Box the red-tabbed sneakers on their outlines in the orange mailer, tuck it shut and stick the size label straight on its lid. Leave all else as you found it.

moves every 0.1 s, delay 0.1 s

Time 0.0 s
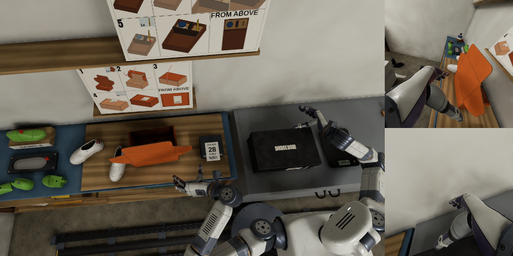C568 R637760371424559529537502593096t515488623i521606624m504606625r487607622l472604602e731779320 L502742296469563571590496542096t515512623i521394624m504394625r487393622l472396602e504732202

hold
Lm500502500
Li498500500m500519499r500511501l500502501
Li496500500m500544485r500542494l502524507
Li495500500m502555462r502563467l506554496
Lm502541456r503551448l507561468
Li498500500m502517469r502523457l505538455
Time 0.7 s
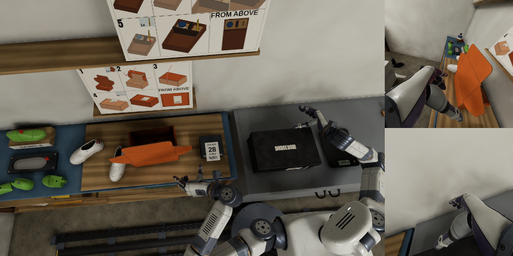C568 R637760371424559529537502593096t515488623i521606624m504606625r487607622l472604602e731779320 L502741296469563571590496542072t515512623i516396624m506455585r490460580l478459586e504732202

Ll501511465
Lm500501494l500500486
Lm500500496r500500498l500499494
R500499500 L500499500r500500498
R500496500e500496500 L500496500r500500498e500496500
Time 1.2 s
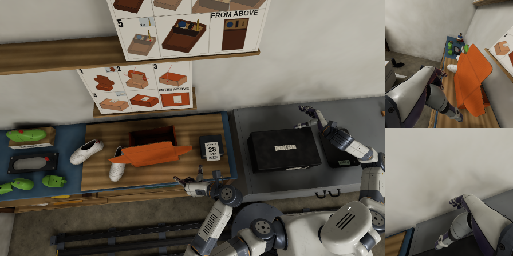C568 R637760371424559529537502593096t515488623i521606624m504606625r487607622l472604602e731779320 L502741296469563571590496542072t515512623i515395624m506456575r490461569l478461561e504732202

R500491500e500491500 L500492500r500500498e500491500
R500487500e500487500 L500487500e500486500
R500484500e500484500 L500484500r500500498e500483500
R500480500e500480500 L500480500r500499499e500480500
R500476500e500477501 L500476500r500499499e500478501
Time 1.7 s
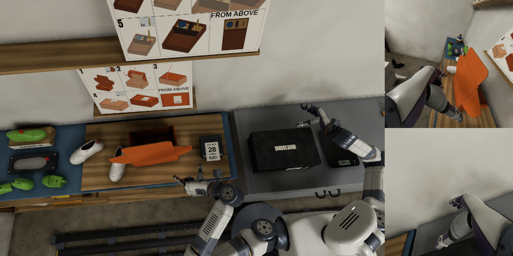C568 R637751372424559529537502593096t515488623i521606624m504606625r487607622l472604602e731772320 L502733296469563571590496542072t515512623i515395624m506456575r490460567l478461560e504724202

R500474500e499476502 L500474500e500478501
R500476500e499478501 L500477500e500480501
R500479500e500480500 L500479500e500480500
R500480500e500480500 L500480500e500480500
R500479500e500480500 L500479500e500480500
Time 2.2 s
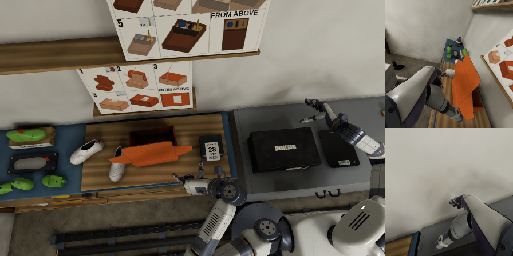C568 R637739371424559529537502593096t515488623i521606624m504606625r487607622l472604602e731760320 L502721296469563571590496542072t515512623i515395624m506456575r490460566l478461560e504713202

R500480500e500480500 L500480500e500480500
R500481500e500480499 L500481500e500480500
R500480500e500479499 L500479500e500478500
R500478500e500478500 L500477500e500477500
R500476500e500476501 L500476500e500477501
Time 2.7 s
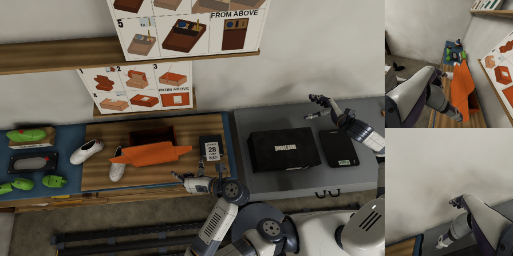C568 R637728371424559529537502593096t515488623i521606624m504606625r487607622l472604602e731750320 L502710296469563571590496542072t515512623i515395624m506456575r490460566l478461560e504702202

R500477500e500478500 L500478500e500478500
R500477500e500477500 L500478500e500478500
R500478500e500478500 L500478500e500478500
R500479500e500479500 L500479500e500478500
R500479500e500479500 L500479500e500478500
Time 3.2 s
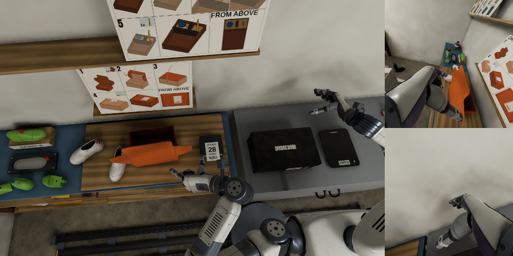C568 R637718371424559529537502593096t515488623i521606624m504606625r487607622l472604602e730738320 L501700296469563571590496542072t515512623i515395624m506456575r490460566l478461560e503691202

R500478500e500478500 L500478500e500478500
R500478500e500478500 L500478500e500478500
R500478500e500477500 L500477500e500477500
R500477500e500477500 L500477500e500477500
R500478500e500478500 L500478500e500477500
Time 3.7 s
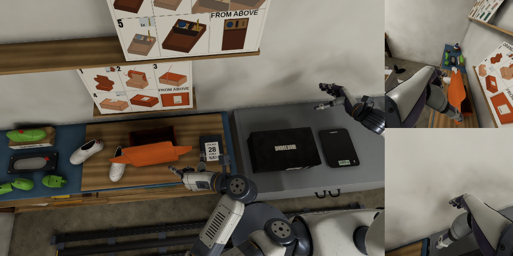C568 R637705371424559529537502593096t515488623i521606624m504606625r487607622l472604602e731726320 L501687296469563571590496542072t515512623i515395624m506456575r490460566l478461560e503679202

R500477500e500477500 L500477500e500477500
R500477500e500477500 L500477500e500477500
R500477500e500477500 L500478500e500477500
R500478500e500477500 L500478500e500477500
R500477500e500477500 L500477500e500477500
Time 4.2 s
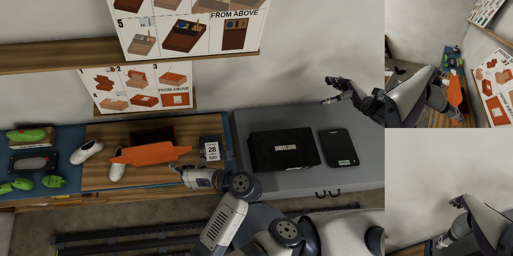C568 R637693371424559529537502593096t515488623i521606624m504606625r487607622l472604602e730715320 L502675296469563571590496542072t515512623i515395624m506456575r490460566l478461560e503667202

R500477500e500477500 L500477500e500477500
R500479500e501478499 L500479500e500477500
R500483500e502480498 L500483500e500478499
R500487500e502485498 L500487500e500483499
R500492500e501491499 L500491500e501489499
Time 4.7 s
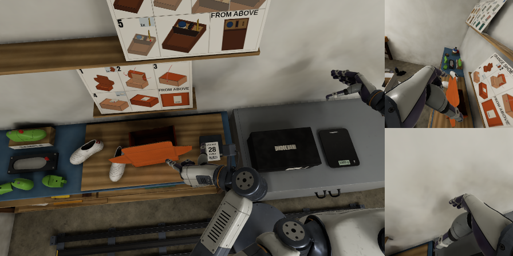C568 R637684371424559529537502593096t515488623i521606624m504606625r487607622l472604602e731704320 L502666296470563571590496542072t515512623i515395624m506456575r490460566l478461560e503656202

R500496500
hold
hold
L500499500
hold
hold
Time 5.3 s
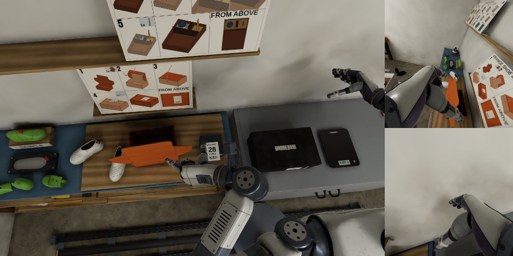C568 R637683371424559529537502593096t515488623i521606624m504606625r487607622l472604602e731703320 L502665296469563571590496542072t515512623i515394624m506456575r490460566l478461560e504655202

B500503501
B500509502
B500517505
B500525507
B500534510
B501542512
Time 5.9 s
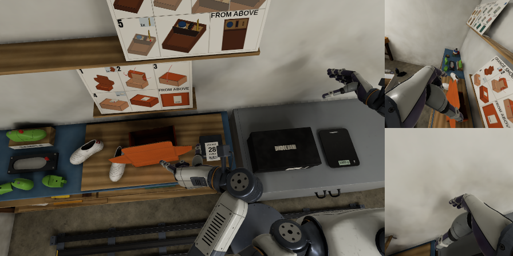C568 R625683370424558527536502593096t515488623i521606624m504606625r487607622l472604602e719703320 L491665292468563571590496544072t515512623i515395624m506456575r490460566l478461560e494655198

B501548514
B501555515
B502560516
B504565518
B504567519
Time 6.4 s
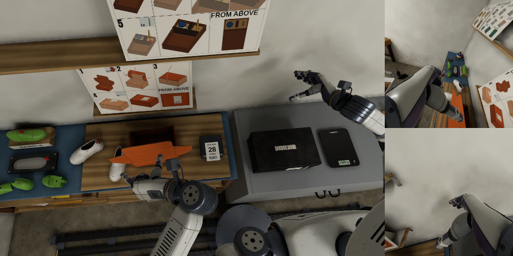C568 R592683367422559524531502595096t515488623i521606624m504606625r487607622l472604602e685703322 L462665282464563569587496549072t515512623i515395624m506456575r490460566l478461560e467655187

B505570520
B507573521
B508573521
B509574521
B510573520
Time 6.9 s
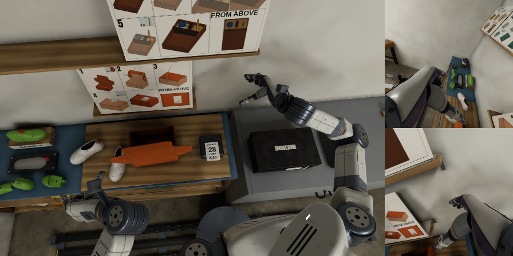C568 R544683362421559518524502597096t515488623i521606624m504606625r487607622l472604602e639703325 L420665268460563566584496555072t515512623i515395624m506456575r490460566l478461560e432655174

B510570520
B511566519
B511561518
B511557516
B511552515
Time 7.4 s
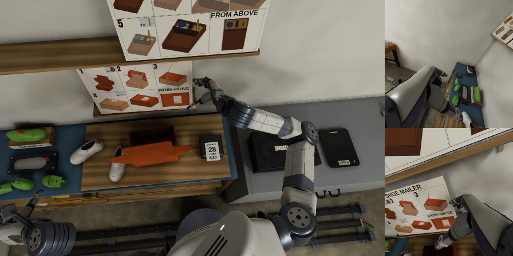C568 R495683356420559512516502599096t515488623i521606624m504606625r487607622l472604602e598703326 L379665252455563563579496561072t515512623i515394624m506456575r490460566l478461560e401655161

B510545513
B509537511
B507530508
B505522506
B504514504
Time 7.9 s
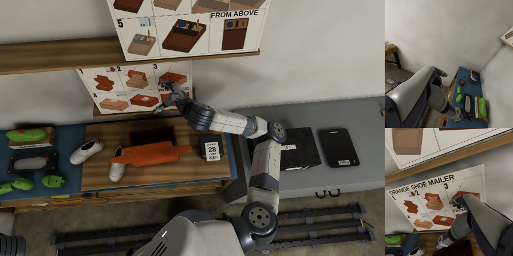C568 R470683352420559509513502599096t515488623i521606624m504606625r487607622l472604602e575703326 L358666245453563561577495564072t515512623i515394624m506456575r490460566l478461560e384655155

B502506502
hold
hold
hold
hold
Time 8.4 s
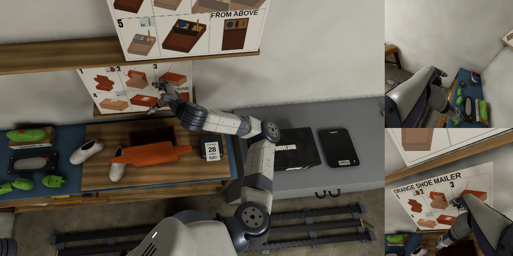C568 R469683352419559509513502599096t515488623i521606624m504606625r487607622l472604602e573703326 L357665245452563561577496564072t515512623i515394624m506456575r490460566l478461560e383655154

hold
hold
hold
hold
R500506500505503497500 L500507502504501494500t500496501i500504501e506499494
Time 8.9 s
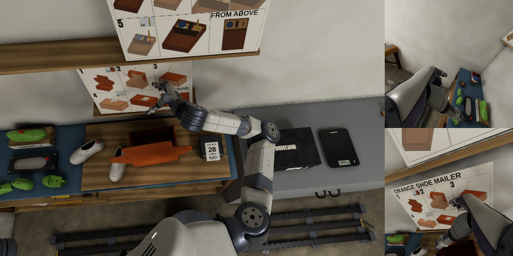C568 R469683352420559509512502599096t515488623i521606624m504606625r487607622l472604602e573703326 L357665245452563561577496564072t515512623i515394624m506456575r490460566l478461560e383655154

R498513500511507493500 L498517505508503488500t500495501e511501487
R499523501516508489500 L496527508512504481500t500495501i500505501e510509484
R504530502520507486500 L497533511514506476500t500493501i500508501
R511538503522505485500 L499536516515506473500t500494500
R517542504523502484500 L502537519514506472500t500495500i500505500
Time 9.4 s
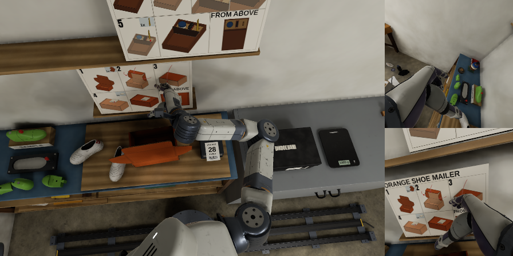C568 R471696354434566536521470593096t515488623i521606624m504606625r487607622l472604602e573706325 L357679250479560577573457553058t515503625i516405626m506456575r490460566l478461560e387660148

R522543502522500484500e530513485 L505537523512506471500t500496500i500504500
R525542499521498485500e534510482 L506536525511506471500t500495500i500504500
R527539494521496485500e537507479 L507536528510505470500t500495500i500505500
R528536490520496484500e537505478 L508537529509504469500t500496500
R529532485520495484500e536501477 L511536532507504468500t499495500i499504500
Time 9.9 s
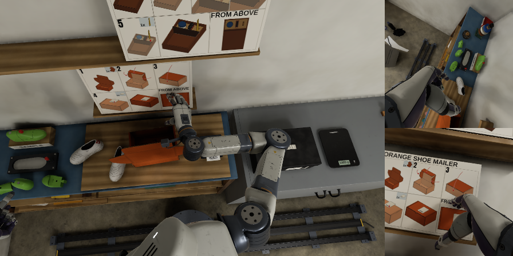C568 R485717354451563559504433574096t515488623i521606624m504606625r487607622l472604602e591711316 L361698264515544589542416534047t515496624i516412626m506456575r490460566l478461560e382667151

R530529482519495485500 L512535534505503468500i499504500
R530525478517495485500 L514534537503502468500t500496500i500504500
R529521476516496485500 L516534539501501468500t500496500i500504500
R522515478512497488500 L517534541499500468500t500496500i500504500
R514509484508498493500 L517533542498500469500t500496500i500504500
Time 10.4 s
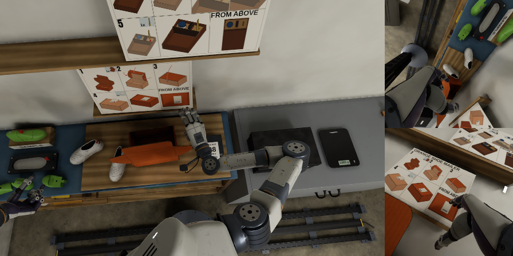C568 R499728344460555573480417552096t515488623i521606624m504606625r487607622l472604602e606710304 L369713282536524590494404528039t515491624i515417626m506456575r490460566l478461560e370675168

R507504492504499497500 L518532543496499469500t500496500i500505500
L519532544494497469500i500505500
L520530543492496470500t500497500i500505500
L521529543490495471500t500496500i500506500
L522528543489495472500t500496500i500506500
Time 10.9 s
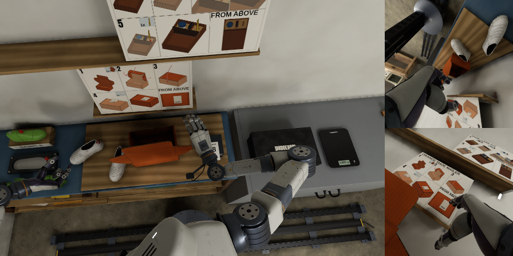C568 R502730341462553576476415547096t515488623i521606624m504606625r487607622l472604602e608710302 L378729304541511590444425535031t515486624i515424626m506456575r490460566l478461560e362688194

L522528542488494473500t500496500i500506500
L522528542486493474500t500496500i500506500e504524549
L524529543484492475500t500496500i500506500e508524547
L524527543484491476500t500495500i500506500
L525528541482490477500t500495500i500506500
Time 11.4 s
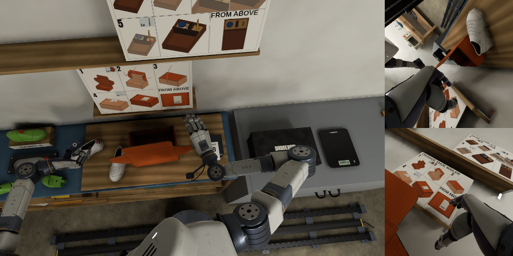C568 R502730341462553576476415547096t515488623i521606624m504606625r487607622l472604602e608710302 L391745329535515592411475538019t515479625i515434626m506456575r490460566l478461560e364702220

L525527540481489478500t500495500i500506500
L526527539480488479500t500495500i500507500
L527528539479488480500t500495500i500506500
L528527539477487481500t500495500
L529526538476486483500t500495500
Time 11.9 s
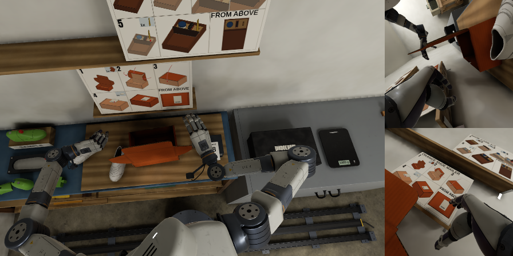C568 R502729341462553576476415547096t515488623i521606624m504606625r487607622l472604602e608710302 L402759348527535590404518522008t515472625i516442626m506456575r490460566l478461560e375713240

L529526535476486485500t500495500
L530525533475486486500t500494500
L531525531474486487500t500494500
L531522529474486490500t500496498i501505498m500500499r500500499l501500499
L530520525476487492500t500498500i500500499r501500500l501500500
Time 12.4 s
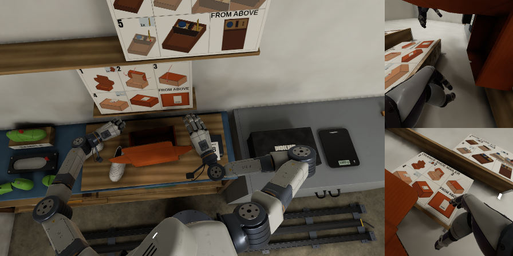C568 R502729341462553576476415547096t515488623i521606624m504606625r487607622l472604602e608710302 L419774367520568570413546480000t515463624i516444626m506456574r490460566l479461560e388716258

L525515519480489495500i500499500r501500500
L517510511486493497500r500500501
L508504505493497499500m500500501r499500500
L502502501498499500500
hold
